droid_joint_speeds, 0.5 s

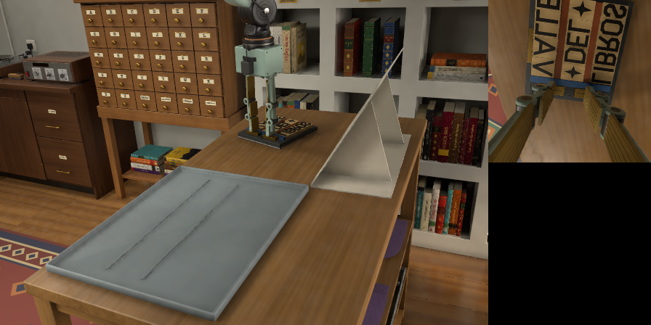R joints 37 61 74 0 46 -18, 794 -575 55, 0 0 -100, -33 -94 0, 55. Torso joints 221. Camera -442 -1116 533, 82 40 -41, 42 -91 -6

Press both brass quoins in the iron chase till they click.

[-0.04, 0.06, -0.48, 0.00, 0.42, 0.04, 0.44, 0.000]
